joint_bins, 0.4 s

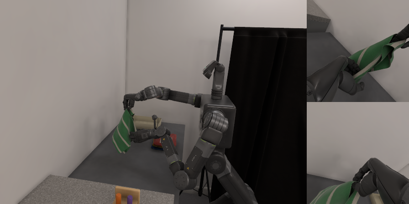R joints 95 9 -78 94 30 -110 86, 557 -9 356, 41 -15 -90, 85 -31 43, 0, tips 15 27 123, 20 40 122, 6 41 122, -12 47 122, -28 49 110. L joints 21 13 -42 122 -13 -66 125, 484 -15 198, 55 -79 -26, -77 -61 20, 35, tips 15 -22 124, 21 -71 126, 4 -72 125, -12 -72 122, -28 -74 109. Torso joints 315. Base. Camera 178 1270 760, 15 -96 -26, -98 -17 6

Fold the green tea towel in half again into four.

128 128 128 128 128 128 128 0 128 128 128 128 128 128 128 128 128 128 128 128 128 128 128 128 128 128 128 128 128 128 55 128 126 128 128 133 128 128 131 128 128 133 128 128 132 128 128 128 128 128
